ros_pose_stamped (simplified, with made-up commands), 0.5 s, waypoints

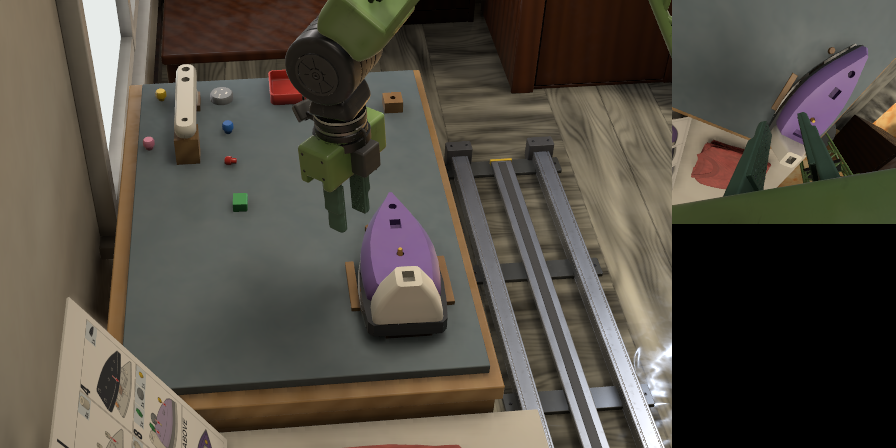R 655 58 140, -7 -3 -100, -9 -100 4, 35. Base. Camera 70 962 1054, 42 -63 -65, -83 -55 0
pose: {position: {x: 0.6548, y: 0.0583, z: 0.1398}, orientation: {x: 0.998, y: -0.047, z: -0.035, w: 0.016}}
gripper: {position: 0.0349}
base: {forward: 0.0000, left: 0.0000, turn_left: 0.000}

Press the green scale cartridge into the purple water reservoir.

pose: {position: {x: 0.7146, y: 0.0448, z: 0.1413}, orientation: {x: 0.943, y: -0.324, z: -0.048, w: 0.049}}
